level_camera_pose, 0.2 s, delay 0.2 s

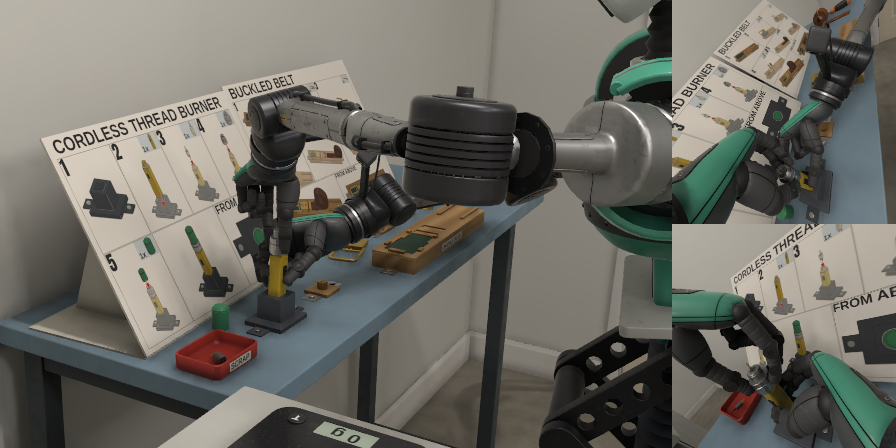R -64 463 1207, -30 44 -85, -94 1 34, 15, tips 14 32 124, 24 61 125, 5 61 125, -10 43 56, -22 42 51. L -65 410 1202, 0 100 -1, 22 -1 -98, 18, tips 21 -30 124, 24 -64 125, 6 -62 124, -10 -42 57, -22 -41 51. Camera 530, 1 31 95, 100 -3 0
R484616552470544415406501534015t500500500i500500500m500500500r500500500l500500500 L484602551500600499522499402018t500500500i500500500m500500500r500500500l500500500

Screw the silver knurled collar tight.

R484616552471544415406501533001t502527489i497483493m500487494l501499501 L484602550500600500474500403002t494471487i497518493m500513494r500498499
